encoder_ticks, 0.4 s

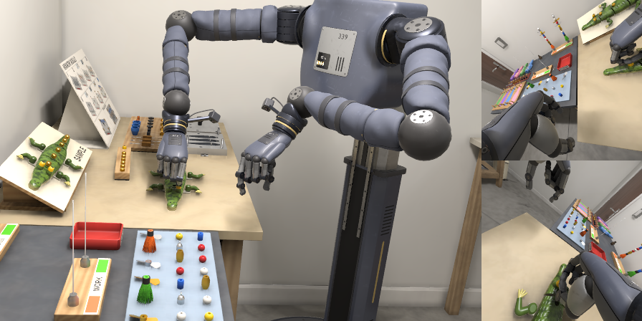R joints 84 45 -123 103 67 -16 12, 488 -126 36, 2 3 -100, 51 86 4, 0, tips 17 41 104, 19 52 106, 7 44 68, -10 40 62, -21 39 55. L joints 57 40 -87 130 22 -91 88, 421 100 102, 0 0 -100, -100 0 0, 34, tips 15 -13 124, 15 -80 125, 6 -43 74, -10 -41 66, -21 -39 60. Torso joints 793. Base. Camera 1177 1019 527, -58 -76 -29, -80 59 9
3007,2559,649,3216,2813,1862,2179,0,17,41,104,19,52,106,7,44,68,-10,40,62,-21,39,55,2694,2509,1056,3529,2294,1018,3049,34,15,-13,124,15,-80,125,6,-43,74,-10,-41,66,-21,-39,60,793,0,0,2048

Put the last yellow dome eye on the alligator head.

2944,2691,742,3283,2654,1790,2336,13,18,27,107,17,66,108,6,44,75,-10,40,65,-21,39,59,2694,2507,1056,3528,2294,1018,3049,34,15,-12,124,15,-80,125,6,-44,73,-10,-41,66,-22,-39,59,794,0,0,2048
